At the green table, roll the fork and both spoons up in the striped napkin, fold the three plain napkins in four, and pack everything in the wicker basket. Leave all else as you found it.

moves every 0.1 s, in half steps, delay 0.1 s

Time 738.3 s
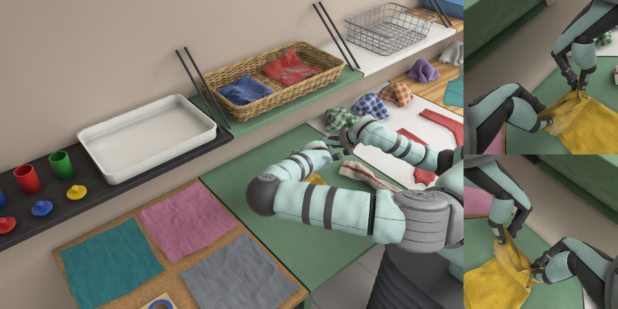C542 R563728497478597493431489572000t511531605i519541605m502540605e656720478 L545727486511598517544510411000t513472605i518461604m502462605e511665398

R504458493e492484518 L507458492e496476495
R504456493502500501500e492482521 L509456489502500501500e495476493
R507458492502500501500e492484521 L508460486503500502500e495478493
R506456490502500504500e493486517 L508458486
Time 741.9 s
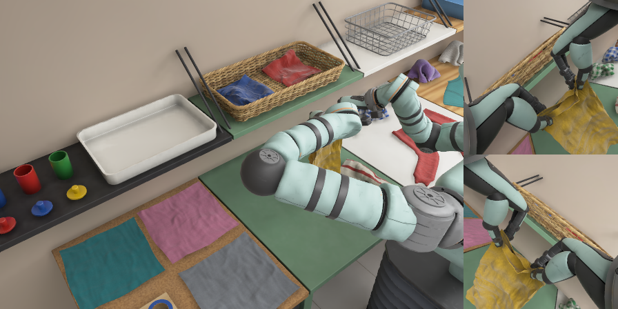C542 R569683486469595502433476571000t511531605i519541605m502540605e643703489 L552683474505596529543524413000t513472605i518461604m502462605e509639387

hold
hold
hold
hold
hold
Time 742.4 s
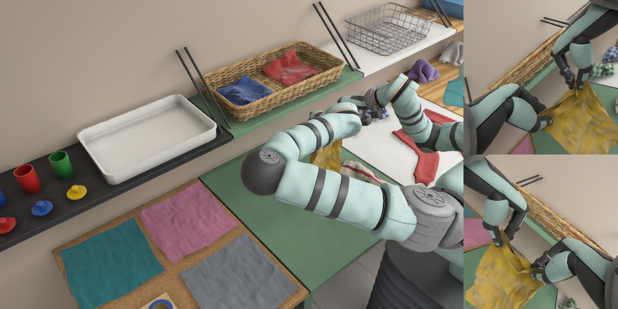C542 R569683486469595502433476571000t511531605i519541605m502540605e643703489 L552683474505596529543524413000t513472605i518461604m502462605e509639387

hold
R503492499 L503492499
R503486499502500501500 L503486499502500501500
R504476498 L501476498503500502500
R504466498503500502500 L504466498503500502500
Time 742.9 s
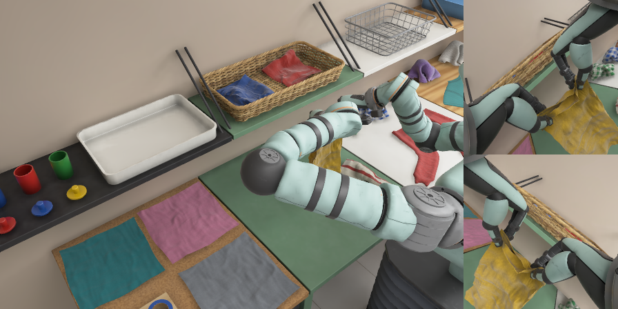C542 R569682486468595503433476570000t511531605i519541605m502540605e642702490 L552682474505596529543524413000t513472605i518461604m502462605e509638387

R504458498504500505500 L504458498503500502500
R504454498e491464520 L504454498503500502500
R503452499503500502500e499448534 L503454499503500502500
R503452499505500503500e503442539 L503454499505500503500
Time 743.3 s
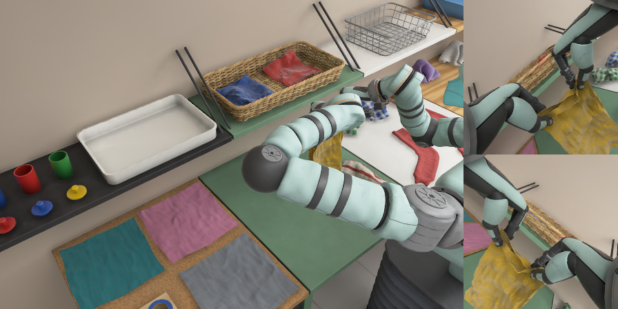C542 R569674486467594505434473570000t511531605i519541605m502540605e639697492 L552674474503595532543527414000t513472605i518461604m502462605e510634385

R504452498504500505500e505442535 L503452499505500503500
R504452498502500504500e506442534 L504452498503500502500
R504452498502500504500e506442529 L504452498503500502500
R504452498504500505500e504450521 L504454498505500503500
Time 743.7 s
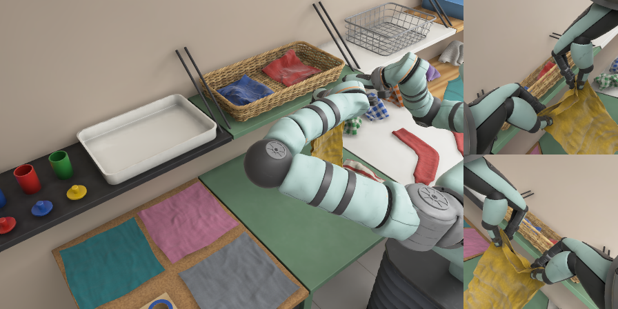C542 R569663486464593508435469569000t511531605i519541605m502540605e641680501 L552663474502594535542531415000t513472605i518461604m502462605e511628383

R504452498504500505500e504450516 L503454499505500503500
R504452498504500505500e506448517 L503454499505500503500
R503454499504500505500e503458511 L503452499506500501500
R502454501504500505500e496468502 L502452501508500502500
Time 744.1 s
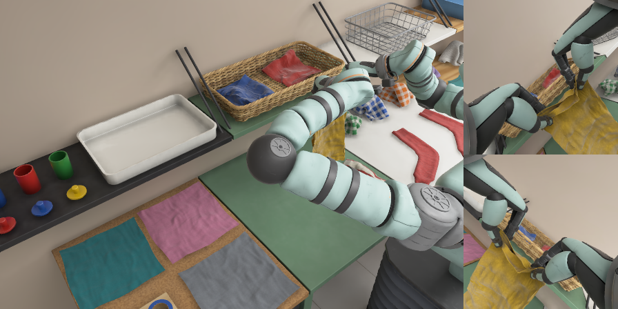C542 R569654486462592511436465568000t511531605i519541605m502540605e641671504 L552654474500592538542535416000t513472605i518461604m502462605e512626382

R502452501504500505500e491474499 L502452501507500504500
R502452501504500505500 L499454502507500504500
R501452503506500506500 L499452502507500504500
R498452503506500506500 L498452503505500503500
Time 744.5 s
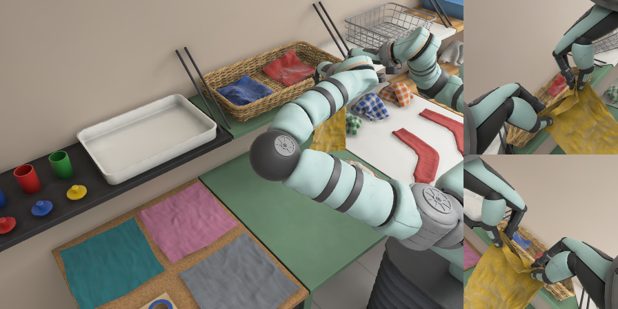C542 R569644487459590513437461567000t511531605i519541605m502540605e640663505 L552644474498590543541540418000t513472605i518461604m502462605e513623380

R498454503506500506500 L500454504505500503500
R500452504506500506500 L500454504507500504500
R500454504504500505500e488484493 L499454506507500504500
R500456504504500505500e486488492 L499454506507500504500
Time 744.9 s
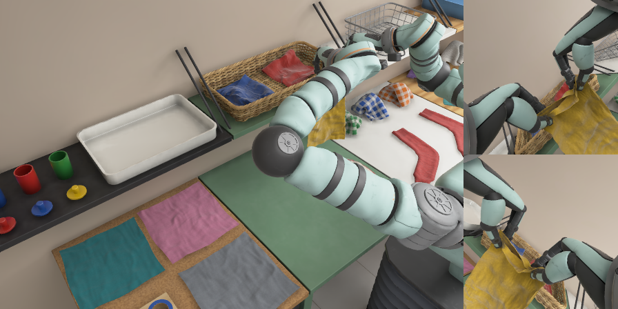C542 R567634488455588517438456565000t511531605i519541605m502540605e639657505 L551634476496588547540544420000t513472605i518461604m502462605e515620380

R497456505506500506500 L497456505507500504500
R497456505506500506500 L496456507508500502500
R496456507506500506500 L498456508508500502500e506488501
R498458508506500506500 L499460506507500504500
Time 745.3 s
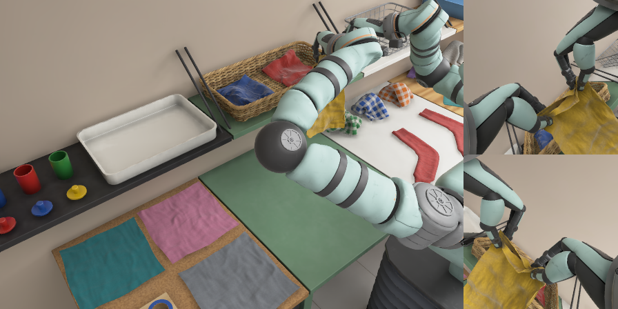C542 R566624490452585521440451563000t511531605i519541605m502540605e636651503 L549624478494585552539550422000t513472605i518461604m502462605e516617381

R501474503 L501474503
R503490499 L502488501
hold
hold
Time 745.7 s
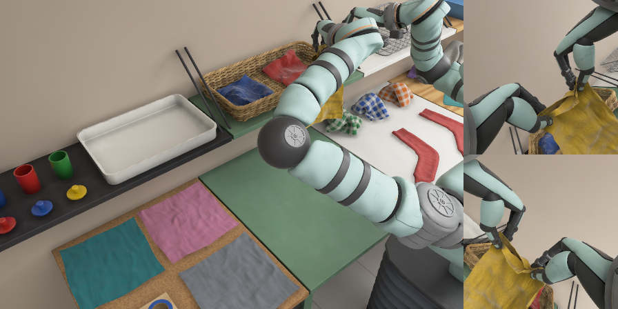C542 R565619491450584522441448562000t511531605i519541605m502540605e635650502 L549619479493584554538552424000t513472605i518461604m502462605e517616381

hold
hold
L504498498
R506498497
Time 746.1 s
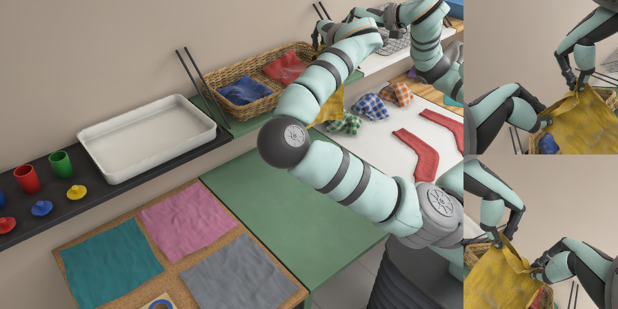C542 R565620491450584522441448562000t511531605i519541605m502540605e635650502 L549619479493584554538552424000t513472605i518461604m502462605e517616381

hold
R504496498
hold
hold
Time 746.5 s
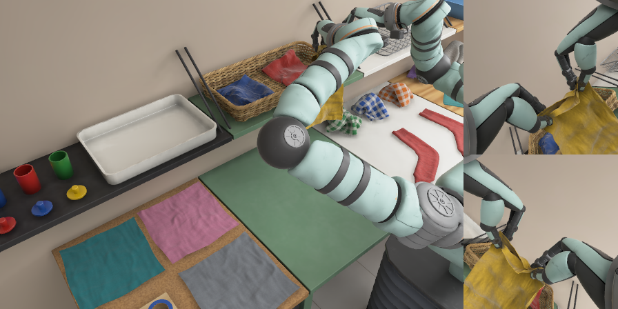C542 R566620491450584522441448562000t511531605i519541605m502540605e636650502 L549620479493584554538552424000t513472605i518461604m502462605e517616381

R500478504502500504500 L501478503503500502500
R494460510506500506500 L497458510507500504500
R492452514506500506500 L492452514507500504500
R491452516506500506500 L491452516507500504500
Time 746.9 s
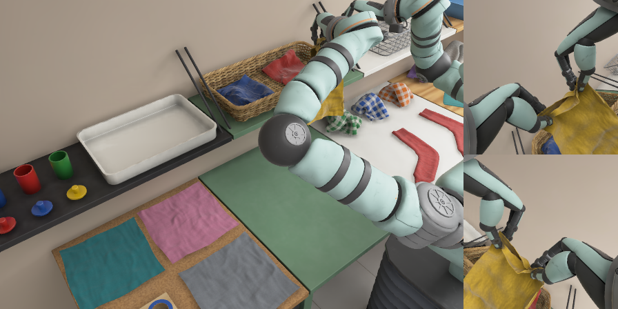C542 R564613493448582525443445561000t511531605i519541605m502540605e634647501 L547613481491582556537555425000t513472605i518461604m502462605e518615382

R490454517508500507500 L491454516507500504500
R490456517508500507500 L490456517510500503500
R489458519506500506500 L489458519510500503500
R488460521505500507500 L489460519509500505500
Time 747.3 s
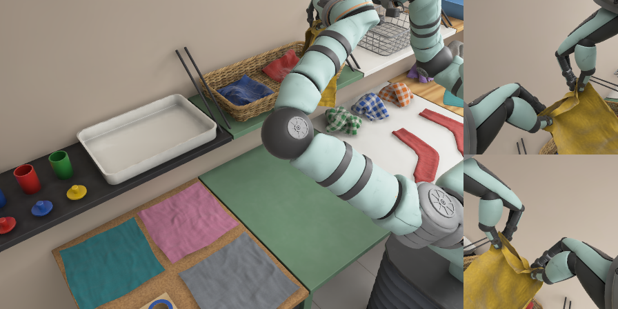C542 R561603498445578529445440558000t511531605i519541605m502540605e633642500 L544603485489578561536560429000t513472605i518461604m502462605e519614385

R488466521507500508500 L488464521509500505500
R487470523508500507500 L487470523507500504500
R486474524506500506500 L485476522507500504500
R483480525506500506500 L485480522507500504500
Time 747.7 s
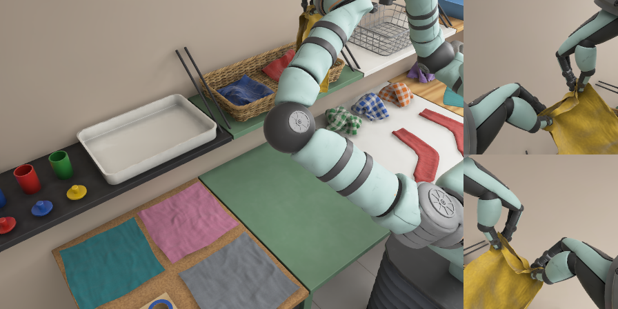C542 R557598503442575532447436555000t511531605i519541605m502540605e633640499 L541598490487575564534564431000t513472605i518461604m502462605e520614388

R481484528504500505500 L482482527506500501500
R478484534502500504500 L479484532504500500500
R475486539 L478486538503500502500
R473488542502500504500 L474488541
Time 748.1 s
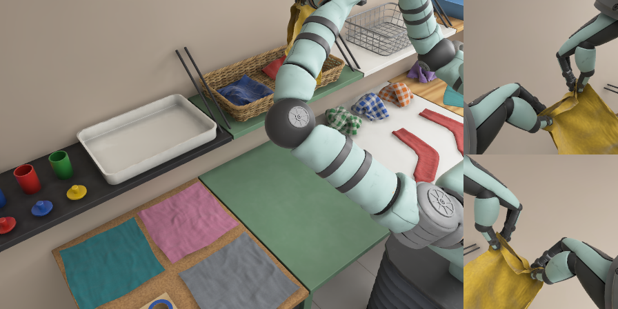C542 R551594511440573533449433554000t511531605i519541605m502540605e632637498 L535594498486573567533567434000t513472605i518461604m502462605e521615395

R474488541 L474490538503500502500
R476490537 L478490534
R481494528503502502500 L486490524503500502500
R489496519 L489494515
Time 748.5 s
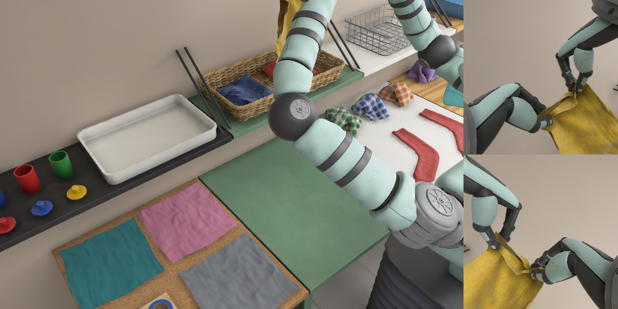C542 R545593520439571534450432553000t511531605i519541605m502540605e631634496 L530593506486572568532568435000t513472605i518461604m502462605e523616400

R494508510498500499500 L495508509498500499500
R497520505495498497500 L500522504495500497500
R500532504495500497500 L499532502495498497500
R501536503496500495500 L500536500495498497500e493508496
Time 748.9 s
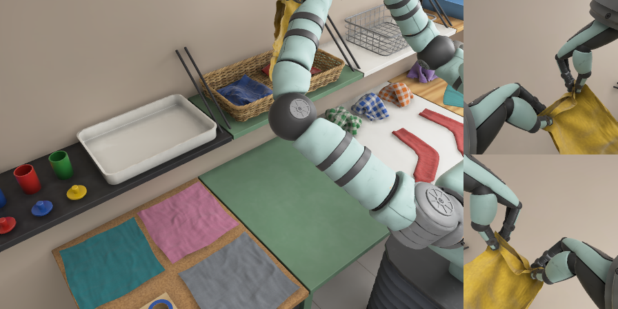C542 R544597522440573533449434554000t511531605i519541605m502540605e631636496 L528597507486574566533566433000t513472605i518461604m502462605e523618401

R501528498 L503528499497500498500
R504516498498500499500 L504516498
R504506498498500499500 L504504498498500499500
L504498498
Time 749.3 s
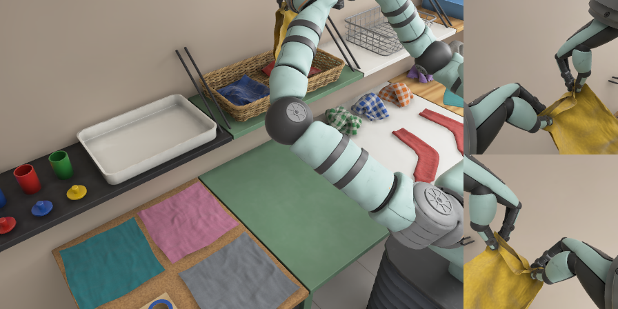C542 R543602522442575531447436555000t511531605i519541605m502540605e631640498 L528602508487575565534564432000t513472605i518461604m502462605e522619400

hold
hold
hold
hold
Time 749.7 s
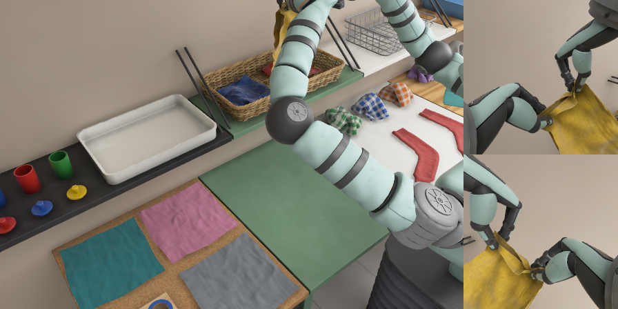C542 R543602522442575531447436556000t511531605i519541605m502540605e631639497 L528602508487576564534564431000t513472605i518461604m502462605e522618400

hold
hold
hold
hold
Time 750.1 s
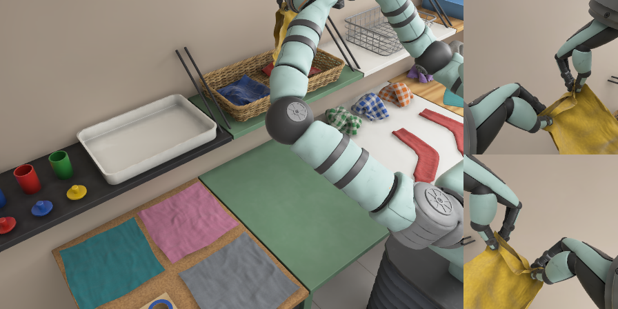C542 R543602522442575531447436556000t511531605i519541605m502540605e631639497 L528602508487576564534564431000t513472605i518461604m502462605e522618400

hold
hold
hold
hold
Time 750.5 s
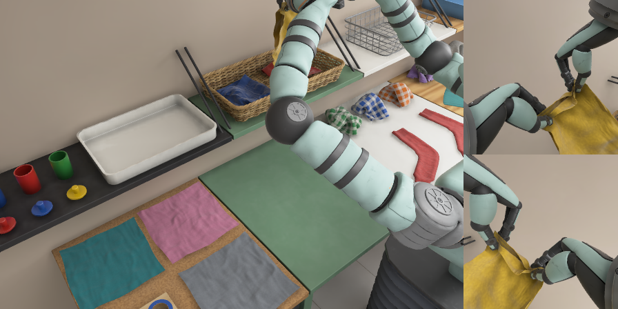C542 R543602522442575531447436556000t511531605i519541605m502540605e631639497 L528602508487576564534564431000t513472605i518461604m502462605e522618400

hold
hold
hold
hold
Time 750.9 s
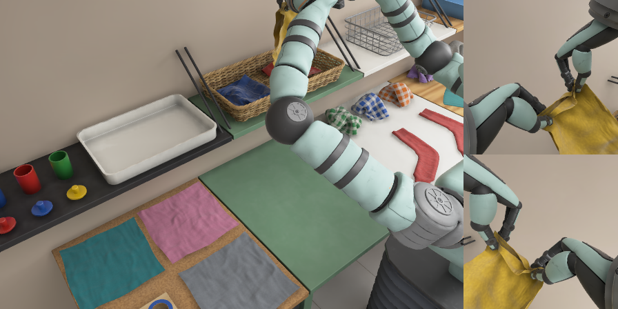C542 R543602522442575531447436556000t511531605i519541605m502540605e631639497 L528602508487576564534564431000t513472605i518461604m502462605e522618400

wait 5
R505500499 L503500499
R504504500 L504504500
R504510500498500499500 L506510501497500501500
R506516501 L506516501
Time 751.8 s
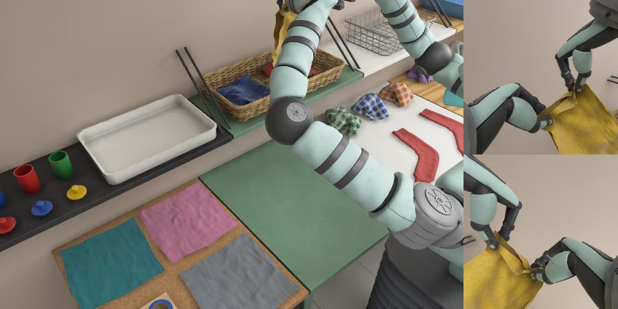C542 R543603522442575531447436556000t511531605i519541605m502540605e631640498 L529603508487576564535564431000t513472605i518461604m502462605e522619400

R507520504497500498500 L505520503498500499500
R504520505 L504520505497500498500
R502518504499500497500 L504518505
R502516504499500497500 L501516505498500499500
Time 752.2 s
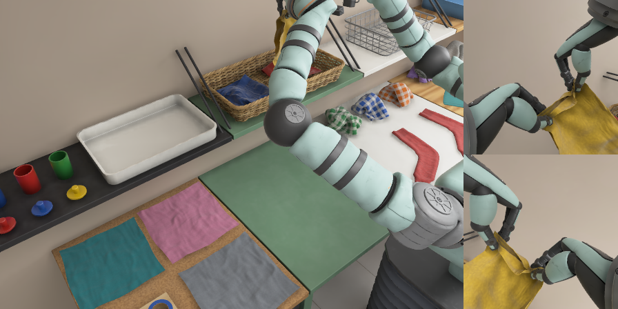C542 R544609524443577530446438557000t511531605i519541605m502540605e632644499 L529609509488577562535562430000t513472605i518461604m502462605e521621401

R499514506 L498514508
R494512510 L494512510
R492510514 L490510513
R489510515 L487510515
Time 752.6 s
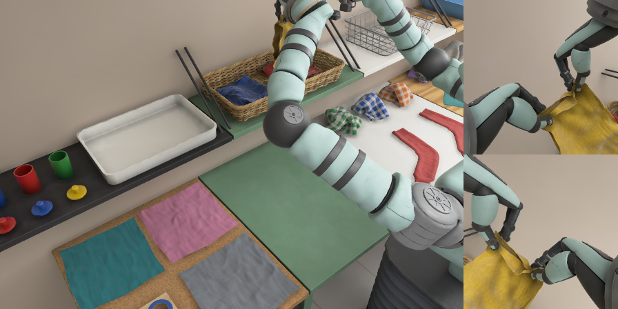C542 R542612526444577529445439557000t511531605i519541605m502540605e632646499 L527612512488578562535562429000t513472605i518461604m502462605e521623403

R489510515 L486510517
R489508515 L486508517
R489508515 L486508517
R489508512501500503500 L488508516502500501500
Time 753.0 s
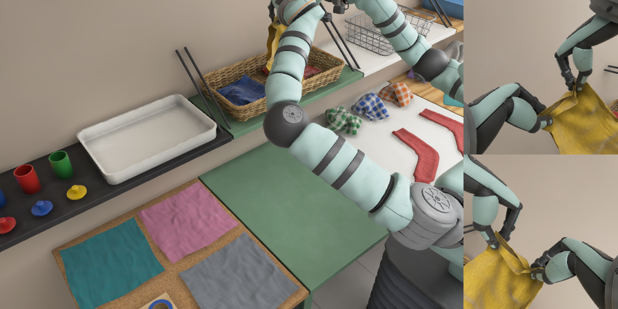C542 R539615530444577529445439557000t511531605i519541605m502540605e631646499 L523615516488578562535561429000t513472605i518461604m502462605e521625406

R489508512502500504500 L489508515503500502500
R490508513 L489506515503500502500
R490506513503500502500 L487506515503500502500
R490506513503500502500 L487506515503500502500
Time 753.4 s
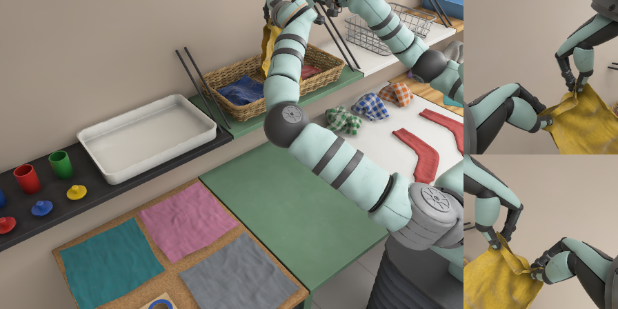C542 R536617533442576531446437556000t511531605i519541605m502540605e630646498 L520617520487576563534563431000t513472605i518461604m502462605e522627408

R490506513502502504500 L488506516503500502500
R490506513502500504500 L487506515503500502500
R490508513503500502500 L488508514504500500500
R489508512503500502500 L490508513503500502500
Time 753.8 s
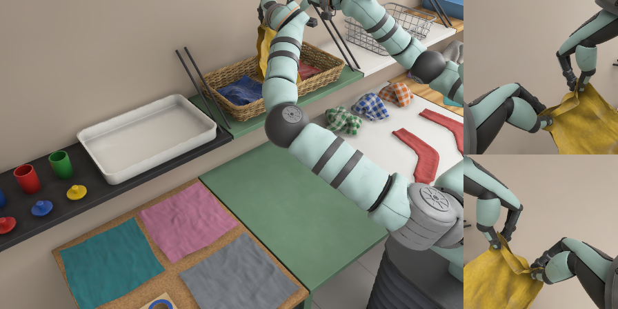C542 R533619536441574532448435555000t511531605i519541605m502540605e629647498 L517619524487575565534565432000t513472605i518461604m502462605e522629410

R490510510502500504500 L489508512503500502500
R492510509 L489510512
R492512509 L491512511502500501500
R491512511 L493512512
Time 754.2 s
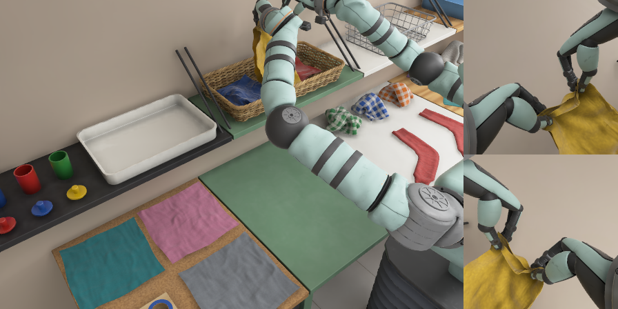C542 R530622540440573533449433554000t511531605i519541605m502540605e628647497 L514622527486573566533567433000t513472605i518461604m502462605e523632413

R492514509 L491514511
R492516509 L491514508
R492516509 L492516509
R493516508 L492518509
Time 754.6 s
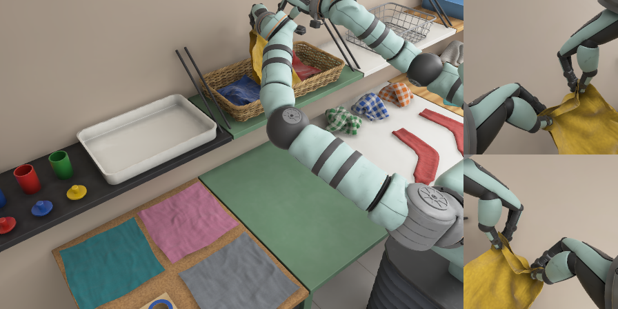C542 R527626542440573533449433554000t511531605i519541605m502540605e627648496 L511626530486573567533567433000t513472605i518461604m502462605e524634415

R495518509 L491518508
R495518509 L493518508
R494518506 L495518509
R494518506 L496518507e507506508
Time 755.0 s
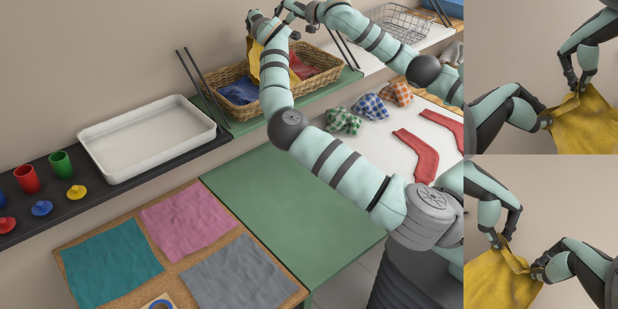C542 R525631545440573533449433554000t511531605i519541605m502540605e626649495 L509631533486573567533567433000t513472605i518461604m502462605e524637417

R496518507 L494518506
R497518505 L494516506
R497518505 L494518506
R496518507 L494520506
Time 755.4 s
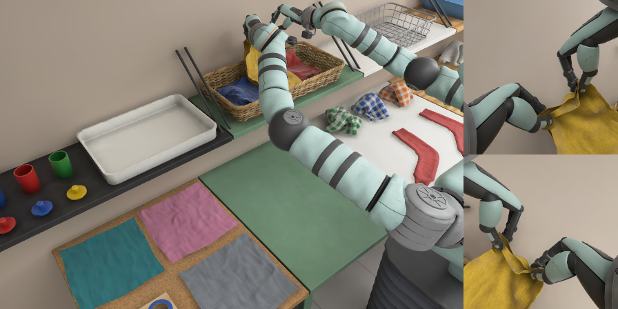C542 R523636547440573533449433554000t511531605i519541605m502540605e624650494 L506636535486573567533567433000t513472605i518461604m502462605e525638418

R497518505 L497520505
R497520505 L497518505
R497520505 L497518505
R498518503 L497520505
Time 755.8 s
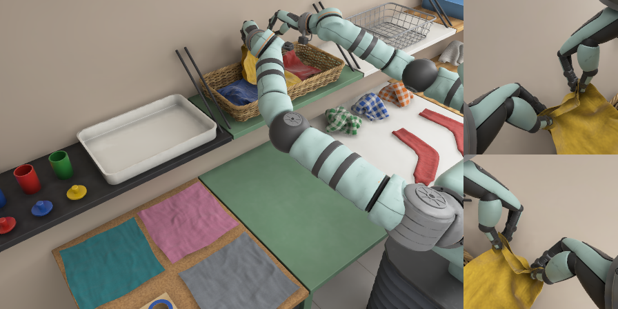C542 R522640549440573533449433554000t511531605i519541605m502540605e623650493 L505640536486573567533567433000t513472605i518461604m502462605e525640419

R499518502 L498518503
R499516502 L501514503
R502510501 L500510500
R504504498 L502506497
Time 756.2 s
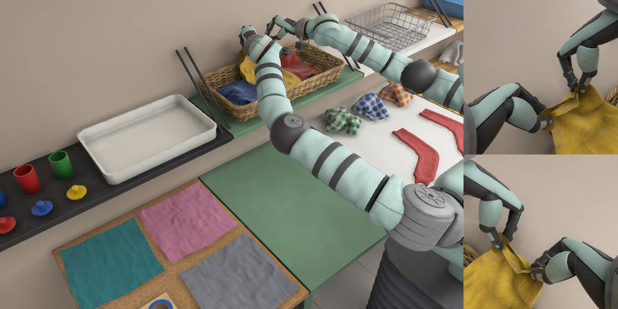C542 R520645550440573533449433554000t511531605i519541605m502540605e622651492 L504645538486573567533567433000t513472605i518461604m502462605e526643421

hold
hold
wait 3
R507498495
hold
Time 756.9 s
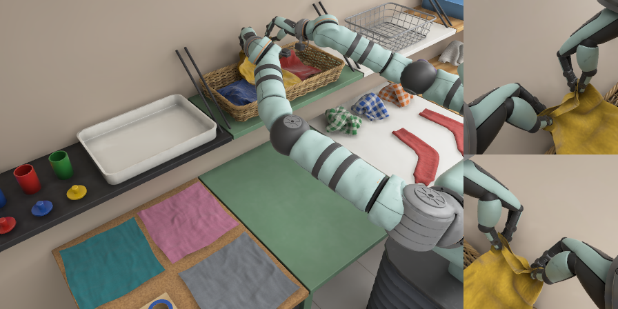C542 R520645550440573533449433554000t511531605i519541605m502540605e622652492 L504645538486573567533567433000t513472605i518461604m502462605e526643421

R506496494
R506496494
hold
hold
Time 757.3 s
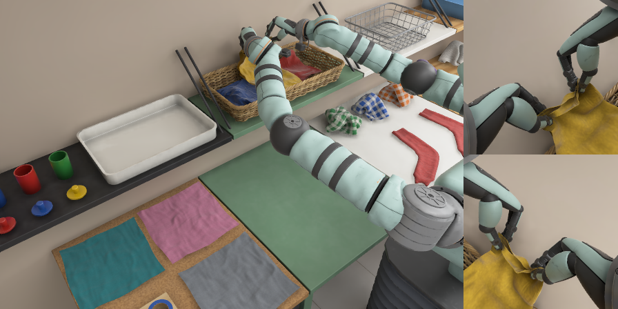C542 R520645550440573533449433554000t511531605i519541605m502540605e622652492 L504645538486573567533567433000t513472605i518461604m502462605e526643421

R507498495498500499500 L506498494498500499500
R508498493498500496500 L509496492497500498500
R512496491494500494500 L513496489492500498500
R517496487491500492500 L516496488487500495500
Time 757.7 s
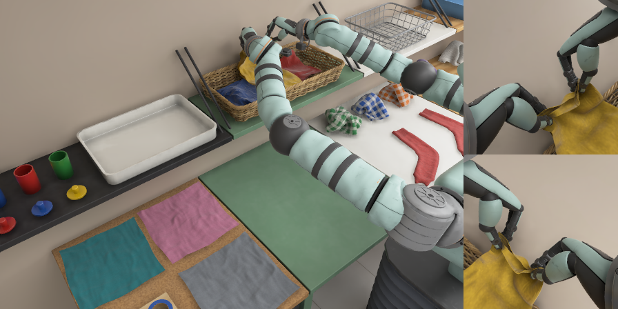C542 R521645549442575531447436556000t511531605i519541605m502540605e623652493 L505645537487576564534564431000t513472605i518461604m502462605e525642420

R521496484488500489500 L520496486486500492500
R522496482486500488500 L523496483484500491500
R520496481486500488500 L520496481482500492500
R520498481486500488500 L519498483482500492500
